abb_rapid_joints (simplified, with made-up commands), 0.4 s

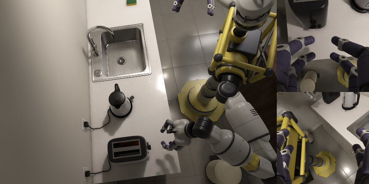R joints 87 31 -29 119 -59 87 -65, 391 -51 471, -10 79 -60, 95 -9 -29, 202, tips 29 -117 235, 29 116 235, -29 116 235, -29 -116 235. L joints 82 133 -50 138 105 -85 122, 282 744 216, 42 17 -89, 37 -93 -1, 50, tips 29 38 234, 29 -38 235, -29 -38 235, -29 38 234. Torso joints 582. Camera 316 952 1527, 18 -31 -93, -93 -36 -6
T_ROB_R: MoveAbsJ [86.8,30.8,-29.4,119.4,-59.3,87.2,-64.5], v10, fine, tool0;
T_ROB_R: g_MoveTo 201.7;
T_ROB_R: Set_thumb [29.5,-116.6,234.6];
T_ROB_R: Set_index [29.5,116.4,234.7];
T_ROB_R: Set_middle [-29.5,116.4,234.7];
T_ROB_R: Set_ring [-29.5,-116.4,234.7];
T_ROB_L: MoveAbsJ [82.5,132.5,-50.4,138.4,104.9,-85.4,122.5], v10, fine, tool0;
T_ROB_L: g_MoveTo 49.8;
T_ROB_L: Set_thumb [29.5,37.8,234.3];
T_ROB_L: Set_index [29.5,-37.5,234.6];
T_ROB_L: Set_middle [-29.5,-37.5,234.8];
T_ROB_L: Set_ring [-29.5,37.5,234.4];
Set_torso [582.4];

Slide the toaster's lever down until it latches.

T_ROB_R: MoveAbsJ [86.8,30.8,-29.3,119.5,-59.4,87.2,-64.5], v10, fine, tool0;
T_ROB_R: Set_index [29.5,116.3,234.7];
T_ROB_R: Set_middle [-29.5,116.3,234.7];
T_ROB_R: Set_ring [-29.5,-116.3,234.7];
T_ROB_L: MoveAbsJ [82.5,132.9,-47.0,138.2,108.8,-87.5,121.2], v80, fine, tool0;
T_ROB_L: g_MoveTo 49.7;
T_ROB_L: Set_thumb [29.4,37.8,235.1];
T_ROB_L: Set_index [29.5,-37.7,234.6];
T_ROB_L: Set_middle [-29.5,-37.6,235.3];
T_ROB_L: Set_ring [-29.5,37.4,235.0];
